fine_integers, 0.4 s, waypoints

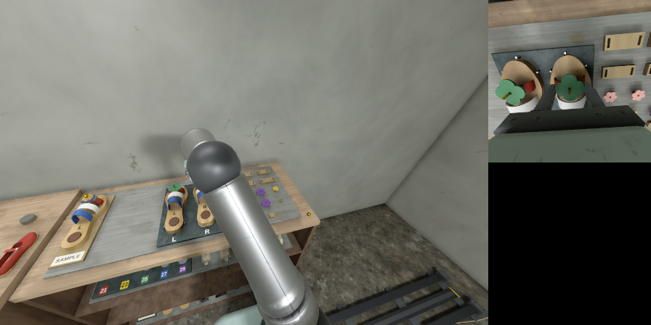R 602 190 92, 1 1 -100, 2 -100 -1, 55. Base. Camera 17 129 624, 77 -19 -60, -24 -97 0
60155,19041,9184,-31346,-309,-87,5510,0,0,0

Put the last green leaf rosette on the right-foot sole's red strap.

60169,19037,9185,-31345,-312,-97,6510,6,0,0
